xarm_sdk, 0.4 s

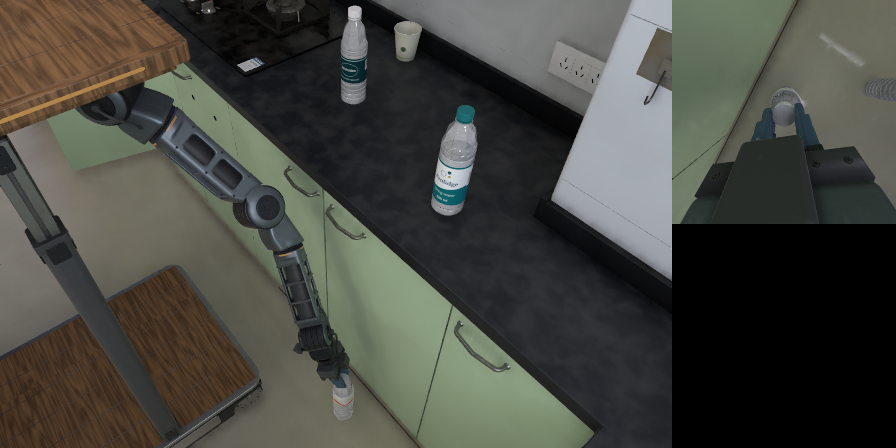R 528 -466 234, 20 -22 -95, -75 -66 -1, 30. Camera 100 -1005 1643, 41 53 -74, 79 -62 -1
arm.set_servo_cartesian([528.0, -466.2, 233.9, -179.4, -17.5, -49.1])
arm.set_gripper_position(275)

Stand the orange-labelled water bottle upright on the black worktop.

arm.set_servo_cartesian([523.0, -476.0, 255.0, -179.4, -17.5, -49.1])
arm.set_gripper_position(181)
